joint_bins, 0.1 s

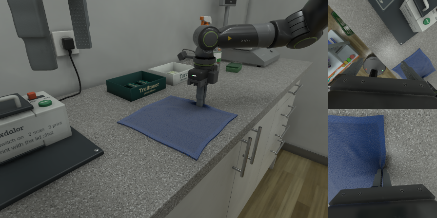R joints -8 49 100 -131 89 -133, 352 -489 18, 0 0 -100, -66 -76 0, 4. L joints 76 -21 40 4 -110 36, 608 -121 261, 0 0 -100, 0 -100 0, 110. Torso joints 884. Camera 507 130 299, -4 -90 -44, -100 5 0

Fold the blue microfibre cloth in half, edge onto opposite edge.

131 128 132 128 133 131 0 128 128 128 128 128 128 255 128
